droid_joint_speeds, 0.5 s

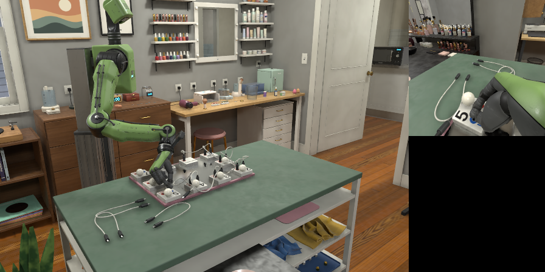R joints -4 48 89 -91 146, 386 -606 886, 43 -38 -82, -68 -73 -2, 0, tips 11 49 119, 20 45 121, 7 45 63, -10 43 55. Torso joints 765. Base. Camera 563 -1697 1415, -4 96 -29, 100 3 -2

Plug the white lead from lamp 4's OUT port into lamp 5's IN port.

[-0.05, 0.02, 0.09, -0.07, 0.03, 1.00, -0.003, -0.022, 0.013, -0.003, 0.020, 0.012, 0.000, -0.002, 0.019, 0.000, -0.004, 0.018, 0.000, 0.000, 0.000, 0.000]
